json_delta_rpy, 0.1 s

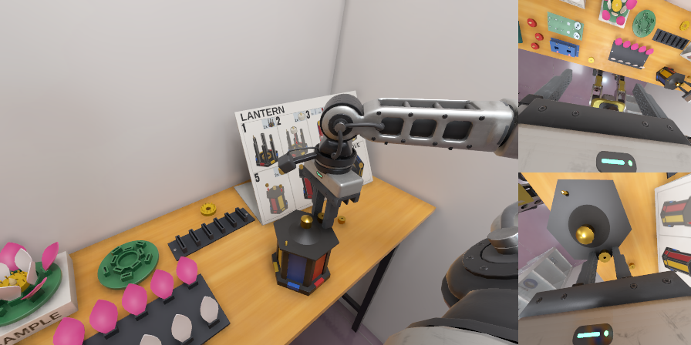R 310 -385 129, 0 0 -100, 95 -30 0, 29. L 400 140 470, 0 0 -100, 0 -100 0, 110. Base. Camera 109 -56 476, 65 -52 -55, -63 -78 0

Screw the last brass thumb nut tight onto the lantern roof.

{"right": {"position": {"x": 0.8, "y": -0.7, "z": 9.0}}}
